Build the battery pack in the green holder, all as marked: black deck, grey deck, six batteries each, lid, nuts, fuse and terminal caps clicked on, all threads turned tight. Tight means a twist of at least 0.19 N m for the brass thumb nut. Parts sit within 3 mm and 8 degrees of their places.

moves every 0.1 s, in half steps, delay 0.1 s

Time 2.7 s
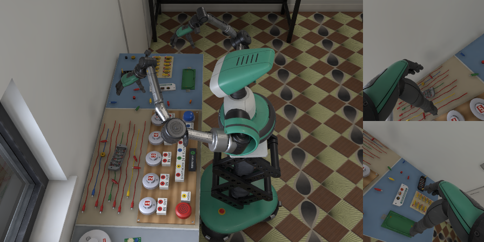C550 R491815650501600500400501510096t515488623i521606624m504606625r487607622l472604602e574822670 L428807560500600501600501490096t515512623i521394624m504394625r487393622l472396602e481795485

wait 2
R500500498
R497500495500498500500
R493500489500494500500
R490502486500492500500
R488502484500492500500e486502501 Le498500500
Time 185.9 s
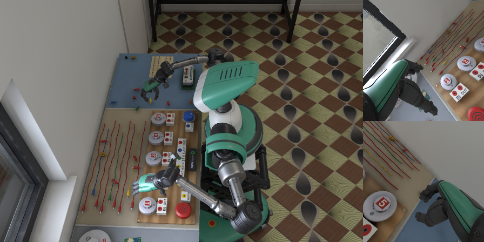C550 R444864598500600499401500485033t515523624i524571625m506571626r490540566l479539559e536836650 L456829434499600500595501470096t515512623i521394624m504394625r487393622l472396602e549817396

R461500456498496500500e431548480
R448502437498494500500e405590457
R436500421500492500500
R428498408502492500500
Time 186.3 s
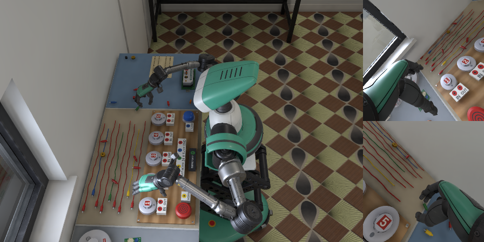C550 R435864587501600499402500482033t515523624i524571625m506571626r490540566l479539559e523842646 L456829434499600500595501470096t515512623i521394624m504394625r487393622l472396602e549817396

R425500401500492500500
R423498401500492502500
R421498404500492502500
R421500404500492502500
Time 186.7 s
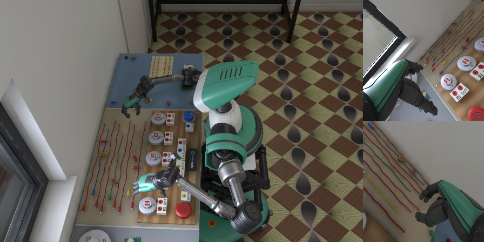C550 R419864567501600500403501476033t515523624i524571625m506571626r490540566l479539559e499852630 L456829434499600500595501470096t515512623i521394624m504394625r487393622l472396602e549816396

R421500404500492502500
R421500404499490502500
R421504404499492502500
R422510406499492502500
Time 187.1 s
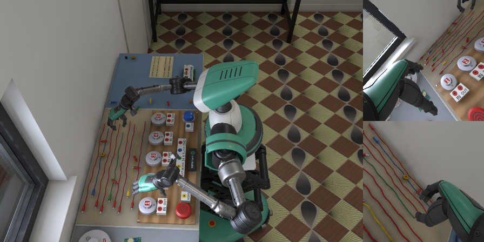C550 R403864546501600500405501469033t515523624i524571625m506571626r490540566l479539559e482851611 L456829434499600500595501470096t515512623i521394624m504394625r487393622l472396602e549816396

R425526409499492502500
R430550416499494502500
R439562428499494502500
R452558446499496502500
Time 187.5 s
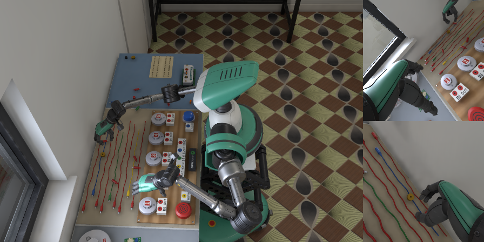C550 R388871527501600501407501464033t515523624i524571625m506571626r490540566l479539559e473846590 L456829434499600500595501470096t515512623i521394624m504394625r487393622l472396602e549816396

R469542466
R487522487
hold
R499502504498500500500
